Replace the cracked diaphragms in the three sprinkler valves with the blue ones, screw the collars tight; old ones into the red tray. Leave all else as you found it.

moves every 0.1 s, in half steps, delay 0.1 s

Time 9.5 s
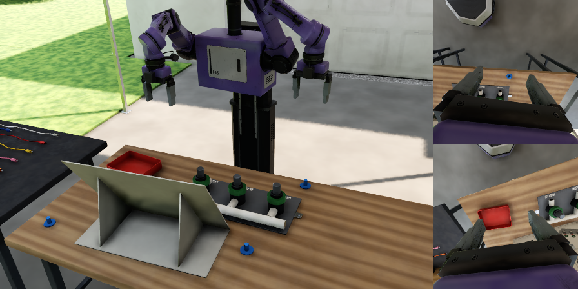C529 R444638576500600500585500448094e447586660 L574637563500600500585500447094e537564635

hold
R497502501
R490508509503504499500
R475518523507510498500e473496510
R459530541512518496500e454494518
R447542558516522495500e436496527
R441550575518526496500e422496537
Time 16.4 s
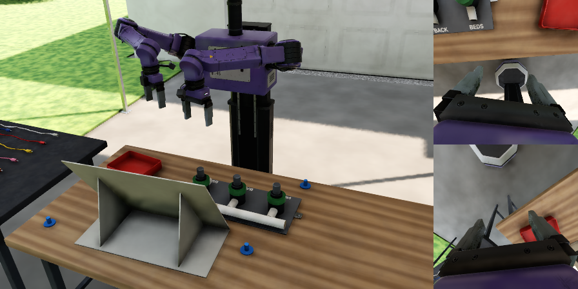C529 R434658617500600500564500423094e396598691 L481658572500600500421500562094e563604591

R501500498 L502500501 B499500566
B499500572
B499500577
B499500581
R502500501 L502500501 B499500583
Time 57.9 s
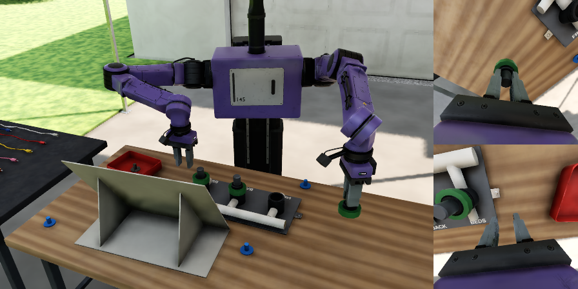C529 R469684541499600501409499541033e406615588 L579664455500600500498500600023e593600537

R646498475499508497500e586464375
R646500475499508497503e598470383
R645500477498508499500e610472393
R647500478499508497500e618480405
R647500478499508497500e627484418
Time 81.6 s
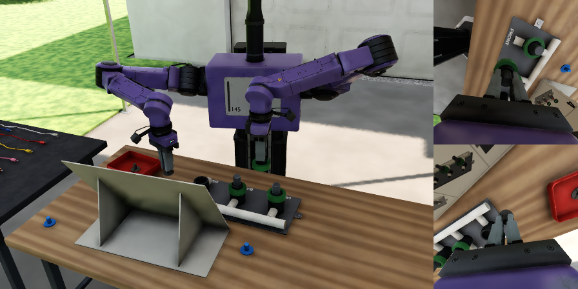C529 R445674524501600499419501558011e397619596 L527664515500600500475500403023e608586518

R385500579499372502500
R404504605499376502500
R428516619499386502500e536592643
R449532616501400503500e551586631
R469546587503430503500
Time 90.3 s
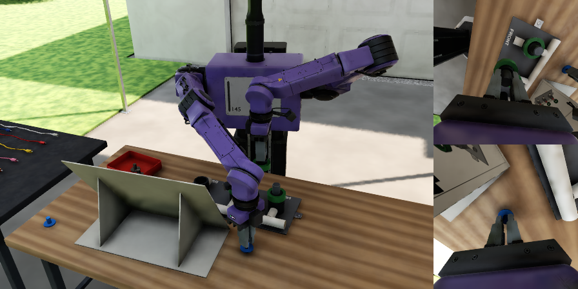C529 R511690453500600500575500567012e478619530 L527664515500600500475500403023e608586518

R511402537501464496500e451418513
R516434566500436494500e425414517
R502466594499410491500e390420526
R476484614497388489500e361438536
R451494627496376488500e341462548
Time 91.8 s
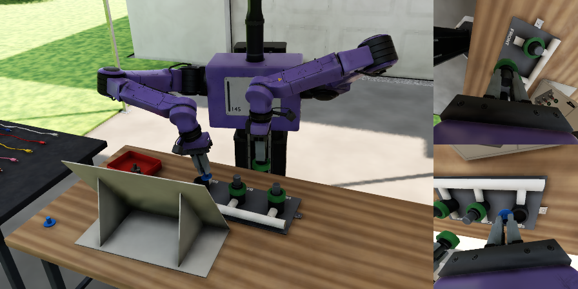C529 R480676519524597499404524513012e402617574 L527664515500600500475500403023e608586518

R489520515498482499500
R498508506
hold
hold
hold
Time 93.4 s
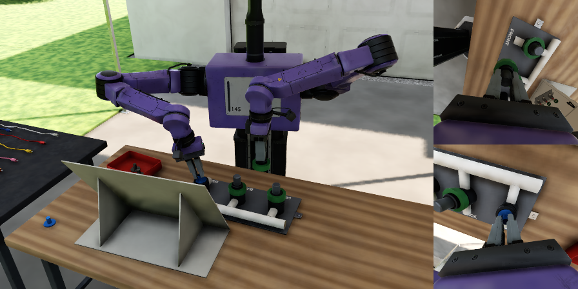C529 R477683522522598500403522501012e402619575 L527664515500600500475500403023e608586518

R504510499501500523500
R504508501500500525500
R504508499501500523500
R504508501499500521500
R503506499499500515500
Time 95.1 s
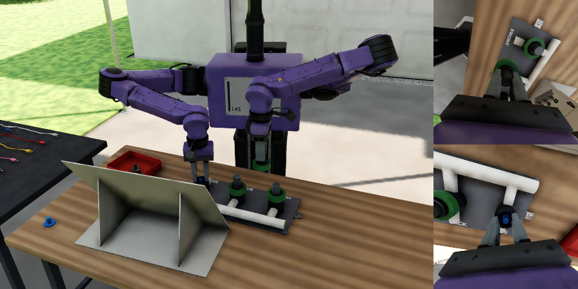C529 R478684522500600500400500501028e408613565 L527664515500600500475500403023e608586518

R448424491500524500510 L456498506497500501500
R412436485501542498500 L418500512e419490490
R382460481501554498510 L386500519495500503500e389492490
R363484479503562499500 L362500521495500503500e368496496
R358494478502564501509 L353500522492500504500e361500506
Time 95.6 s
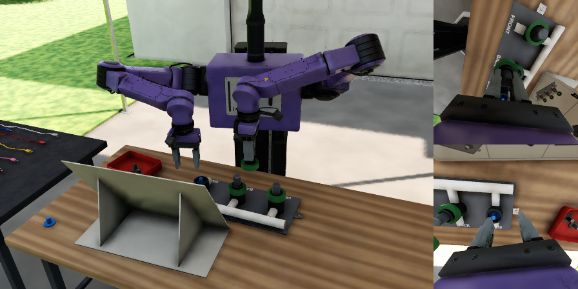C529 R462671519501600499404501528053e401612580 L512664517500600498475498403023e589584517

R363500479501564503500 L356504521492500504500e363510513
R370500479499562502505 L364510522e371518520
R391500485499552502500 L389530517494500504500e391528516
R416500487499538502500 L415550514e416536512
R450500492501522503500 L451562507e446536503
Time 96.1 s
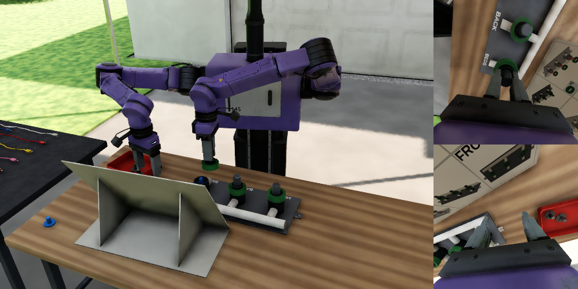C529 R433671515501600499426501568067e398616591 L482667522499600494475494403023e561589520

R479500495 L480562502e470530496
L499548497e487520494
L503534499e494514494
L502520501
L499512502
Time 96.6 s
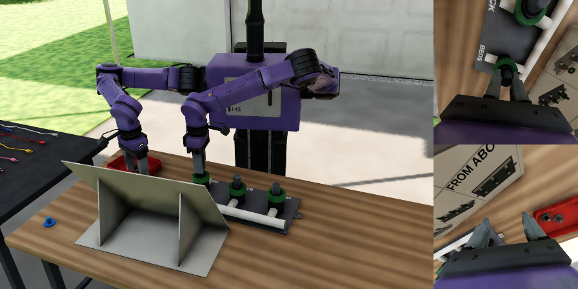C529 R429671514500600500431500572067e398617592 L478679522498600493475493403023e557594519

L501506503
L503502505
L503504505503500499500
L501506503509500497500
L500508500512500496500
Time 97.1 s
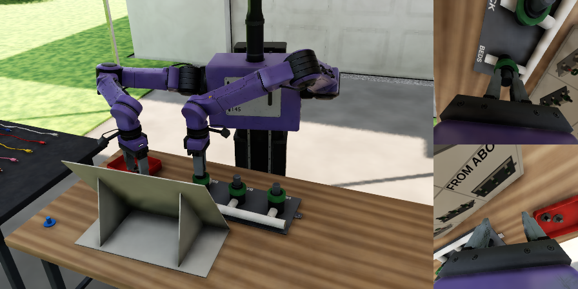C529 R429671514500600500431500572067e398617592 L478680522498600494475493403023e557595519

L499508497511500497500
L499508496
hold
L499506497500500500500
hold
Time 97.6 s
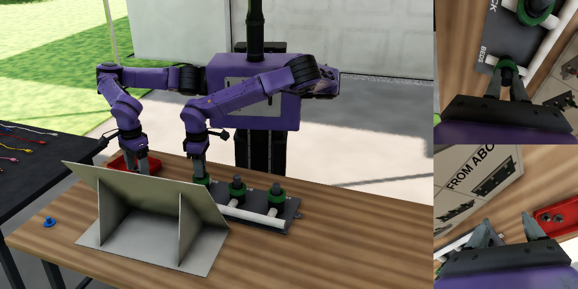C529 R429671514500600500431500572067e398617592 L478681522500600500475500403023e556597518

R500500500
L500502500500500500521
hold
hold
hold
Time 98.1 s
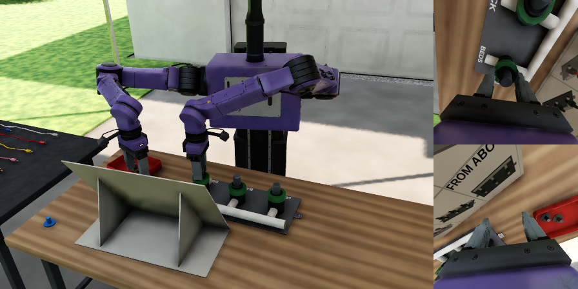C529 R429671514500600500431500572067e398617592 L478682522500600500475500403044e556597518

L502498501
L502482501
R502500501 L503460499500498500504
R520500504500492500500 L525448487500476500500
R544500508500482500500 L558448473500448500507e559450501
R582498513500464500500 L592464457500416500500e583442503
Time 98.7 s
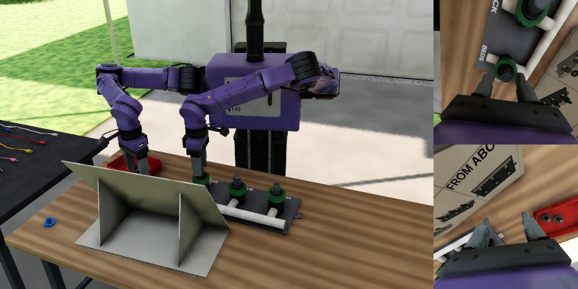C529 R430671514500600500429500570067e398616591 L480675521500600499483499401052e561591519

R613498515500452500500 L617480446502396501504e594440508
R635500520500440500500 L628492440502384501500e597440518
R640500522500438500500 L630496438500380500505e593442525
R640500524500436500500 L630500438501378498500e587448531
R635500524501440498500 L630500440501378498504e579454535
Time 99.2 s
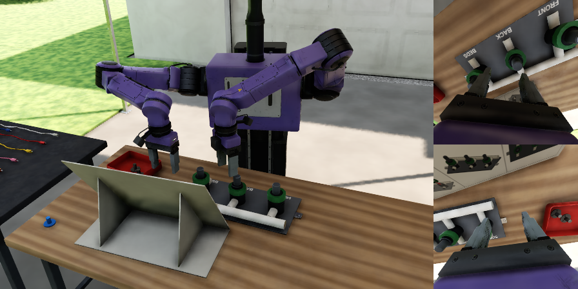C529 R457671518499600500407499536067e402610579 L506671508499600499561500421061e583578523

R616500520501448498500 L628500440503382499500
R588498515501460498500 L623500442501388498500
R552498507499476497500 L603500452501406498500
R522500503 L577500465501426498500e531482527
R504500501 L545500479500456500500e520492515
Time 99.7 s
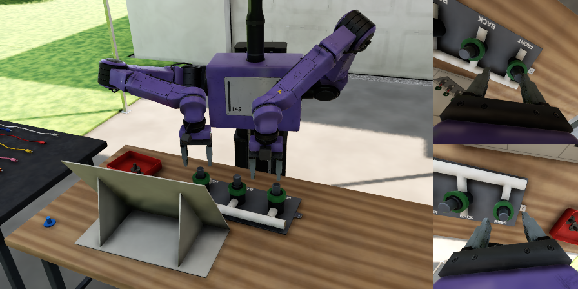C529 R478671522499600500400499504067e408606567 L533671496499600500600501495065e595571531

L520500490498480499503e509498505
hold
hold
L500500500501500498500
L500500500
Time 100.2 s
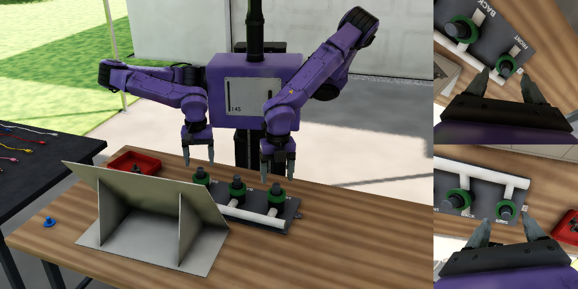C529 R478671522500600499400500504067e408606568 L537671494500600499600500509068e597570531

hold
hold
R500520500e497516495 L501522503
R501542498e497524491 L501544503
R500566500502500501500e499536483 L501566503
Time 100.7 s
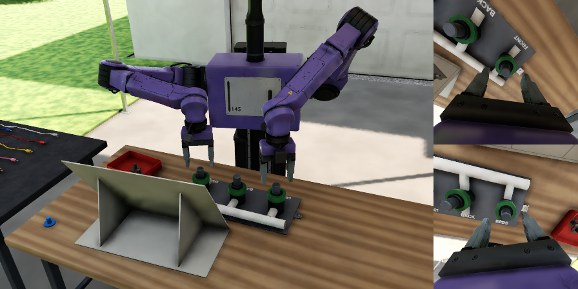C529 R478674522500600499400500504067e408609567 L537674494500600500600500509068e595571530

R501572498 L498572499
R500566500 L499564502
R500550500 L499550502
R499528502 L501528503
hold
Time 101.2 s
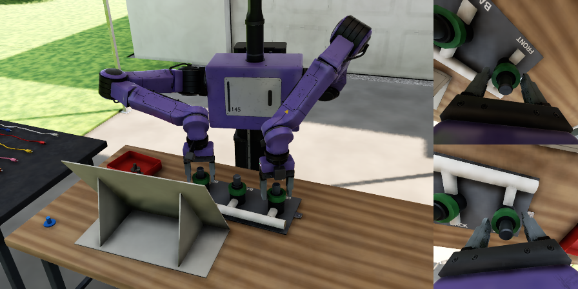C529 R478687521500600500400500504067e408614564 L537687494501600500600500509068e590575525

hold
R502500501
R502500501500500500475 L500500500500500500474
hold
hold
hold
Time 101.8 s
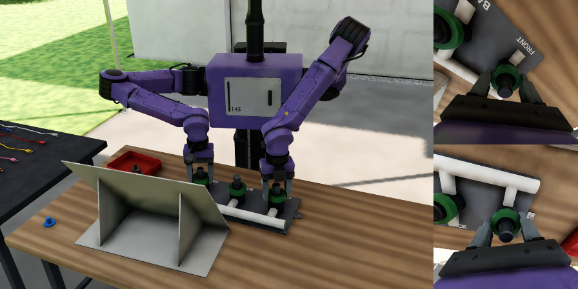C529 R478688522500600500400500504056e408614564 L537688494500600500600500509057e590575525

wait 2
R500500500500528500500 L500500500500528500500
R500500500500560500500 L500500500500560500500
R500500500500596500500e504480501 L500500500502598501500e547534472
R500500500500618500500 L500500500502618501500
R500500500500632500500e508474501 L500500500500632500500e558550465
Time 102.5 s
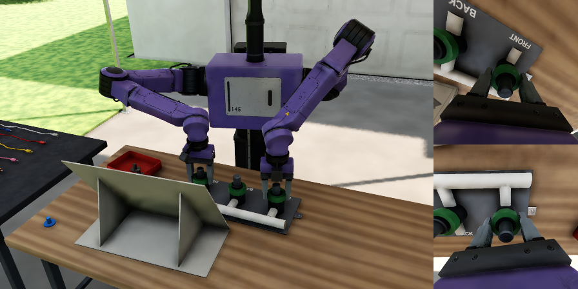C529 R478688522500600500410500543056e409611564 L537688494500600500595500468057e596580521

R500500500500636500500 L498500499500636500500
R500500500499636502500e511470497 L498500499500636500500
R500500500499636502500 L497500501500636500500
R500500500499636502500e515466499 L497500501500634500500e539552477
R500500500499636502500 L497500501500636500500
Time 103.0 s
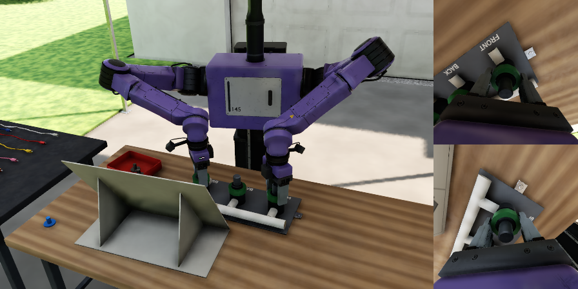C529 R478688522500600500495500600056e411604564 L537688494500600500517500402057e607591515

R500500500499636502500e520462498 L497500501500636500500
R500500500499636502500 L497500501502636501500
R501500498499636502500e524460498 L497500501502636501500e527548484
R501500498499636502500 L499500502500636500500
R501500498499636502500e528456499 L499500502500636500500
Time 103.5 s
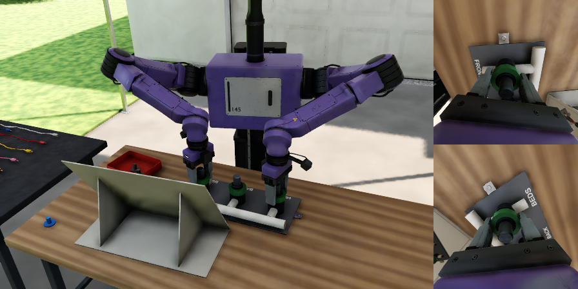C529 R478688522500600500585500552056e416595564 L537688494500600500422500438057e613602511

R499500497499636502500 L499500504500636500500
R499500497499636502500e535452501 L499500504500636500500e516544491
R499500497499636502500 L499500504500636500500
R498500499499636502500e548450501 L499500504500636500500
R498500499499636502500 L499500502501636498500
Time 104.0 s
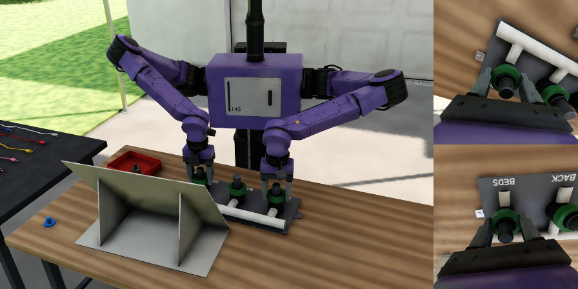C529 R478688522501600500587500450056e425584564 L537688494500600499408500539057e616611510

R498500499499636502500e558450503 L501500503501636498500e508538494
R498500499499634502500 L501500503500634500500
R498500499499618502500e558458503 L501500503500618500500
R498500499499594502500e558462503 L501500503500594500500
R496498499499558502500 L501500503500558500500
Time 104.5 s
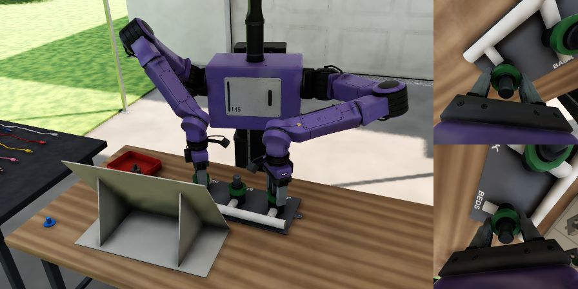C529 R478688522501600500503500400056e438573565 L536688494499600500484500599057e618618509

R496498499499526502511 L501500503500526500510
hold
R500500500
L500500500
R502500501502494501500 L500500500500496500500
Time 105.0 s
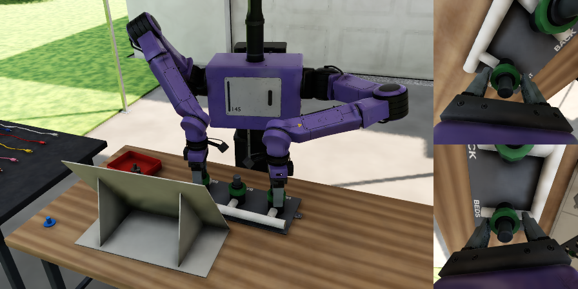C529 R478688521500600499485499401067e441572565 L537688494500600500502500600067e619619509

R502500501502470501500 L500500500500472500500
R500500500500440500500 L500500500500440500500e496488501
R499500502501406498500 L500500500501406498500
R499500502501382498500e438542496 L498500499501382498500e491472501
R499500502500370500500e437550494 L497498501500368500500
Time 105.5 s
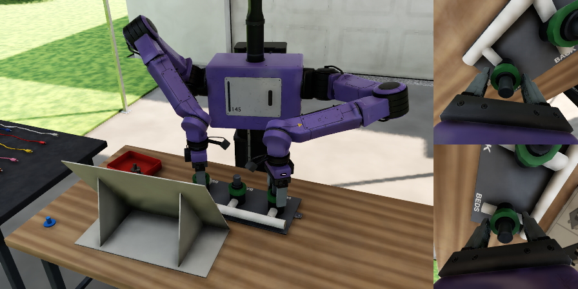C529 R478688522500600500527500404067e433577565 L537688494500600500462500593067e617615509

R500500500500366500500 L500500500500364500500
R500502500500364500500e447554495 L502500501500364500500e490464505
R502500501500364500500e453554497 L502500501500364500500
R500500500500364500500 L500498500500364500500
R500500500500364500500e463550498 L500498500500364500500e483460507
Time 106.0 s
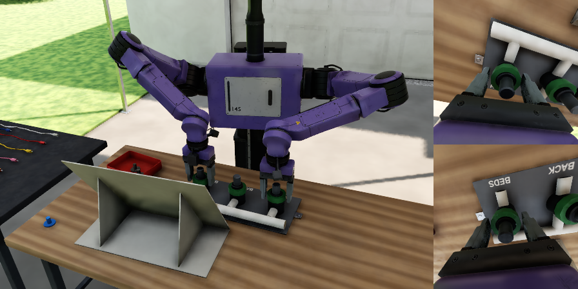C529 R478688522500600500597500477067e421588564 L537688494500600500401500511067e615607510

R500500500500364500500 L500498500501364498500
R500500500500364500500e469548498 L500500500501364498500e480460508
R500500500500366500500 L500500500500364500500
R500500500500366500500e475546500 L500500500500364500500
R500500500500364500500 L500498500500366500500
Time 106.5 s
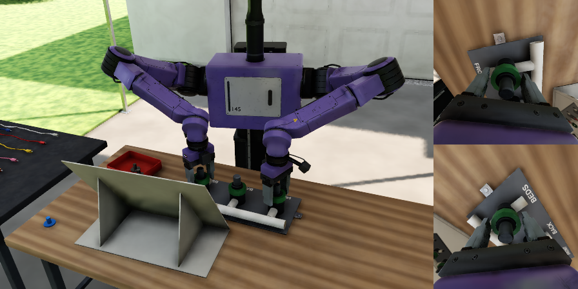C529 R478688522500600500567500574067e414599564 L537688494500600500443500418067e610597512

R502500501500364500500e482540498 L500498500500366500500e472456516
R500500500500364500500 L500498500500364500500
R500500500500364500500e485538499 L499500502502364501500e466456518
R500500500500364500500 L500500500500364500500
R500500500500364500500 L500500500500364500500e458454524
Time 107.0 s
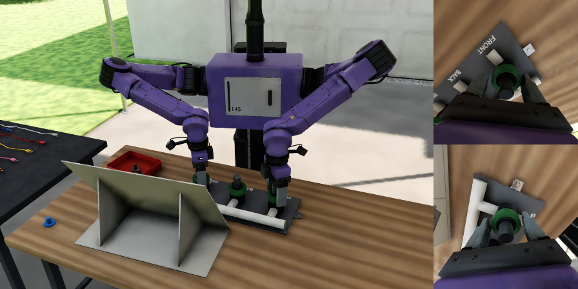C529 R478688522500600500466500594067e410607564 L537688494500600500545500411067e603586517

R500500500500364500500 L500498500500364500500
R500500500500368500500e489536501 L500500500500368500500
R502500501500384500500 L500500500500384500500
R502502501500406500500 L500500500500408500500
R500500500500442500500 L500498500500444500500
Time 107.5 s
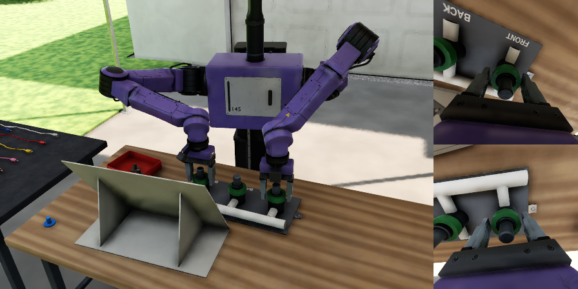C529 R478688522500600500402500521067e408614563 L537688494500600500600500491067e592577523

R500500500500474500475 L502500501500474500475
hold
hold
hold
R500500500500506500500 L500500500502506501500
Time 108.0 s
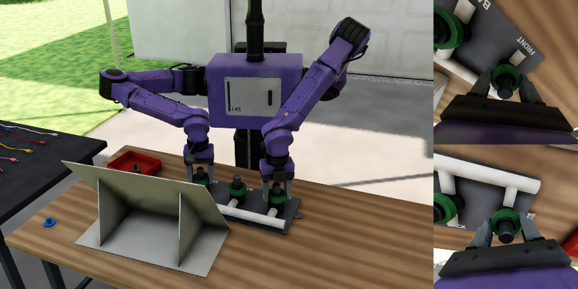C529 R478688522499600500400499503057e408614563 L537688494500600500600500509057e590576525

R500500500500530500500 L500500500502530501500e522514486
R500500500498560499500 L500500500500560500500
R500500500498594499500e504484501 L500500500499594502500
R500500500498618499500 L500500500500618500500e553542469
R500500500500630500500 L500500500500632500500
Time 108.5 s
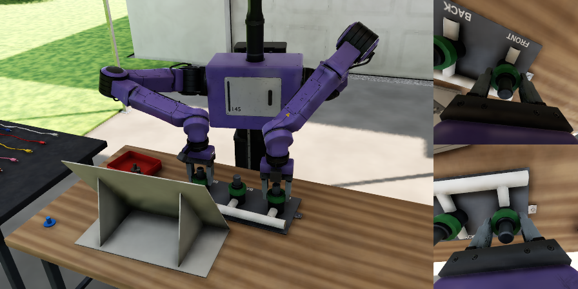C529 R478688522500600500415500553057e409611563 L537688494500600500591500458057e597581520

R500500500500636500500 L500500500502636501500
R500500500498636499500e511468499 L498500499502636501500e545552473
R500500500498636499500 L497500501500636500500
R500500500498636499500e513470500 L497500501500634500500e539554477
R500500500498636499500 L497500501500636500500
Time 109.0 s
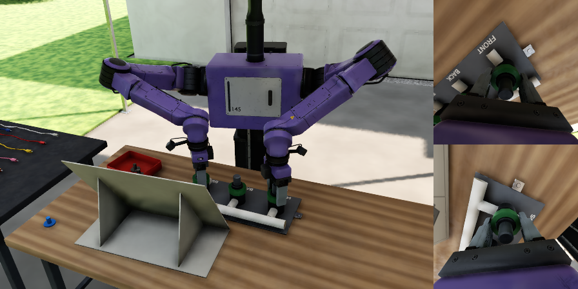C529 R478688522500600500505500600057e412603564 L537688494500600500507500400057e607592514

R500500500498636499500e519464500 L497500501502636501500
R501500498499636502500 L497500501502636501500
R501500498499636502500e524460498 L499500502500636500500e523546487
R501500498499636502500 L499500502500636500500
R501500498497636501500e527458501 L499500502500636500500e518544489
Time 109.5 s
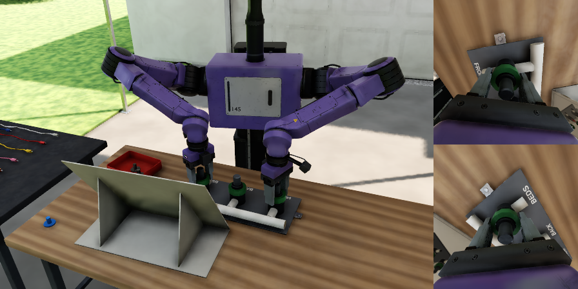C529 R478689522500600501590499543057e417595563 L537689494500600499415500447057e613603511

R499500497497636501500 L499500504500636500500
R499500497499636502500e537454502 L499500504500636500500e513542492
R498500499499636502500 L499500504500636500500
R498500499499636502500e548450501 L499500502501636498500e511540493
R498500499499636502500 L499500502501636498500
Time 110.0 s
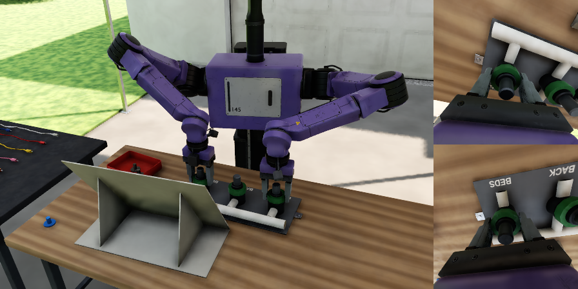C529 R478689522501600500581499441057e425584564 L537689494500600500413500549057e616612509

R498500499499636502500e559450501 L501500503501636498500
R498500499501634503500 L501500503500632500500
R498500499501618503500e559460501 L501500503500616500500e507532498
R498500499501594503500 L501500503500594500500
R496498499501558503500e542476501 L501500503500558500500
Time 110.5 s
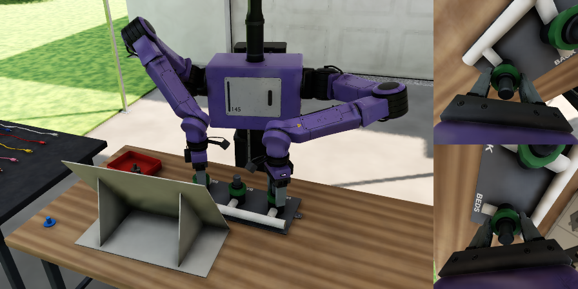C529 R478689522501600500497500400057e438574565 L536689494500600500490500600057e618619509

hold
hold
hold
R500500500500500500500 L500500500500500500500
hold
hold
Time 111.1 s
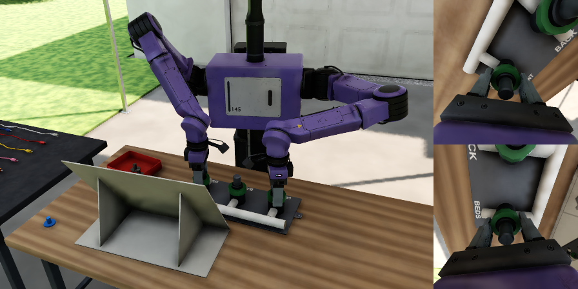C529 R478689522501600499484500401057e441572565 L536689494500600500502500600057e618620509

hold
R500500500500498500510 L500500500500500500510
hold
hold
hold
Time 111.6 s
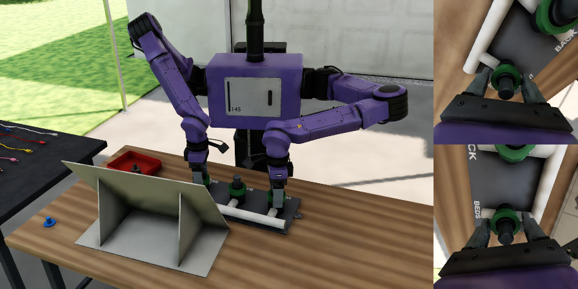C529 R478689522501600499485500401067e441572565 L537689494500600500502500600067e618620509

R499500502500498500500 L499500502500498500500
R500500500502476501500 L499500502500476500500
R498498499501446503500 L501500503500448500500
R498498499502412501500e451532496 L502500501500412500500e496478501
R498500499500386500500 L500500500500386500500
R500500500500370500500e430552495 L500498500501370498500e491470501
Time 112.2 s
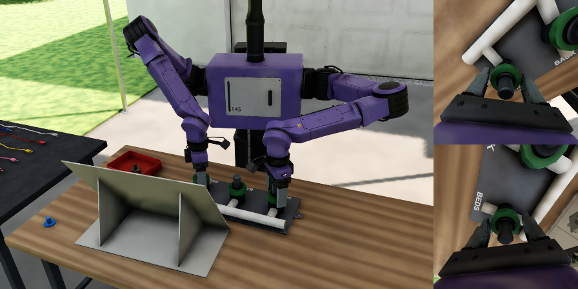C529 R478689522500600500532500405067e434576564 L537689494499600500456500590067e618616509

R500500500500366500500 L500498500501364498500
R500500500500364500500e442554497 L500500500500364500500
R500502500500364500500 L500500500500364500500
R500500500500364500500e454554497 L500500500500364500500e487464506
R500500500500364500500 L500498500500364500500
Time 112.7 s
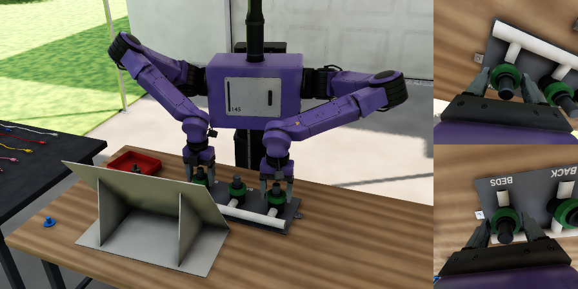C529 R478689521500600500599500483067e422588564 L537689494500600500400500505067e615608510

R500500500500366500500e463550498 L500500500500364500500e485464508
R500500500500366500500 L502500501501364498500
R502500501502364501500e471546499 L502500501501364498500e480460510
R502500501500364500500 L500498500500364500500
R500500500500364500500e477544501 L500498500500366500500
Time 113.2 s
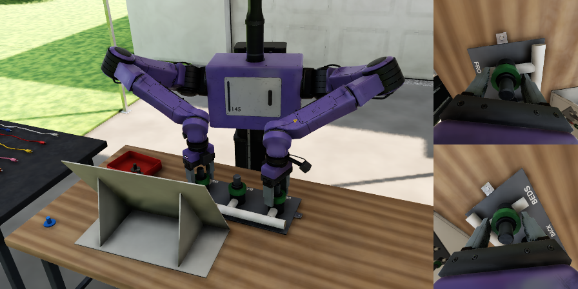C529 R478689521500600500562500579067e414599563 L537689494500600500449500414067e611598512

R500500500500364500500 L500498500500366500500
R500500500500364500500e484538499 L500500500500364500500e469456517
R500500500500364500500 L500500500500364500500
R500500500500364500500e485538501 L500500500502364501500
R500500500500364500500 L500498500502364501500
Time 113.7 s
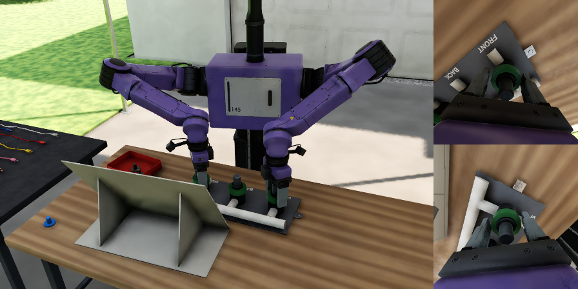C529 R478689521500600500460500592067e410607563 L537689494500600500551500414067e603587516

R501500503500364500500 L500498500500364500500e456454525
R500500500500366500500 L500500500500366500500
R500500500500380500500e489530503 L500500500500380500500
R500500500500400500500 L500500500500400500500
R500500500500436500500 L500498500500436500500
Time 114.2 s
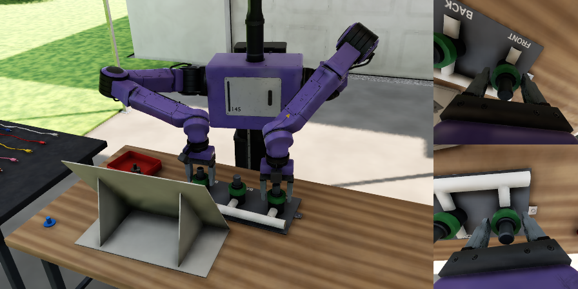C529 R478689522500600500402500517067e408614563 L537689494500600500600500495067e592578523

R500500500500470500475 L500498500500470500475
R500500500500492500500
hold
hold
R500500500500502500500 L500500500500502500500
R500500500500524500500 L500500500500524500500
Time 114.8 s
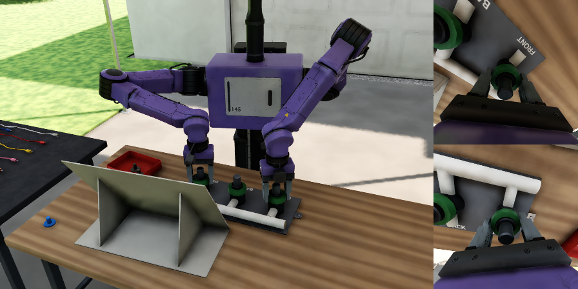C529 R478689522500600500400500504057e408614564 L537689494500600500600500509057e590576524

R500500500500552500500 L500500500500554500500e529518482
R500500500500588500500e504484499 L499500502500588500500
R500500500500614500500 L499500502500614500500
R500500500500630500500e509474499 L499500502500630500500
R500500500500636500500 L499500502500636500500
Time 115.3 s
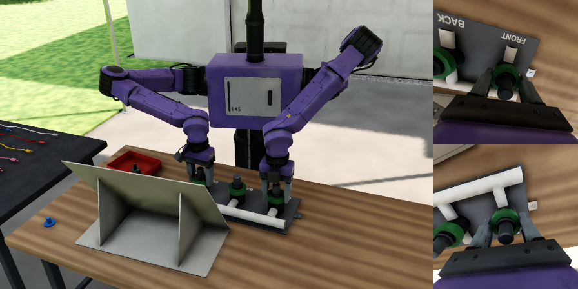C529 R478689522500600500425500566057e409610564 L537689494500600500583500444056e599583519

R500500500500636500500e511470497 L499500502500636500500e549554472
R500500500499636502500 L499502502500636500500
R500500500499636502500e516468497 L499502502500638500500
R500500500499636502500 L499502502500638500500
R500500500500636500500e517464499 L499502502500636500500e531550483
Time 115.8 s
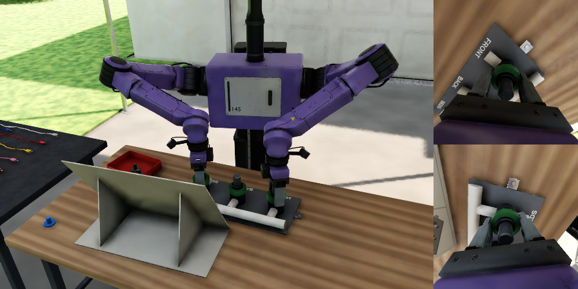C529 R478689522500600500522500597057e412603563 L537689494500600500490500401056e608594513

R500500500499636502500 L499502502500636500500
R500500500499636502500e523460499 L499502502500636500500e526550486
R500500500499636502500 L499502502500638500500
R501500498499636502500e528458499 L499502502500636500500
R501500498499636502500 L499502502500638500500
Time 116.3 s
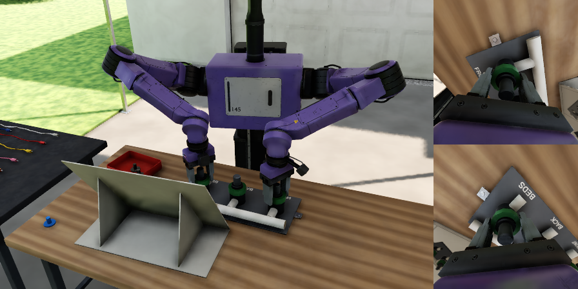C529 R478689522500600500596499527057e418593563 L537689494500600500408500462056e614604511

R499500497499636502500e536452499 L499502502500636500500e515542492
R498500499499636502500 L499502502500636500500
R498500499499636502500e546450501 L499502502500636500500e513542494
R498500499499636502500 L499502502500638500500
R498500499499636502500e559450501 L499502502500636500500e510540495
